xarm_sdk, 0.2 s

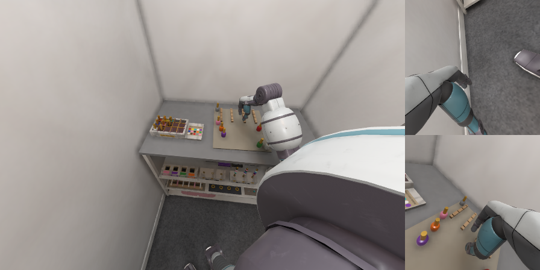R 527 -595 988, 1 0 -100, 94 -33 1, 18, tips 21 31 153, 23 85 155, 9 54 93. L 78 366 272, -48 25 -84, -86 9 51, 119, tips 22 14 152, 30 -130 154, 6 -130 154. Base. Head -32 49. Camera 102 -41 1541, 56 -35 -75, -52 -85 0
right.set_servo_cartesian([527.1, -594.6, 988.0, 179.4, -0.4, 70.5])
right.set_gripper_position(128)
right.move_thumb(21.0, 31.1, 153.0)
right.move_index(22.6, 85.0, 154.7)
right.move_middle(8.6, 53.9, 92.8)
left.set_servo_cartesian([78.0, 365.7, 272.0, 148.8, 9.5, -101.9])
left.set_gripper_position(850)
left.move_thumb(21.5, 13.6, 151.9)
left.move_index(29.9, -129.7, 153.6)
left.move_middle(5.8, -130.2, 154.5)
base.move(0.0, 0.0, 0.0)
head.move(-31.5, 48.6)

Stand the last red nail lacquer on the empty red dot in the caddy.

right.set_servo_cartesian([497.2, -641.0, 981.0, 179.9, 0.0, 68.5])
right.set_gripper_position(125)
right.move_thumb(21.1, 31.0, 153.1)
right.move_index(22.1, 85.3, 154.7)
right.move_middle(8.6, 54.1, 93.1)
left.set_servo_cartesian([77.9, 365.6, 272.0, 148.8, 9.6, -102.0])
left.move_index(29.9, -129.6, 153.6)
left.move_middle(5.8, -130.1, 154.5)
base.move(-0.1, -0.1, 0.0)
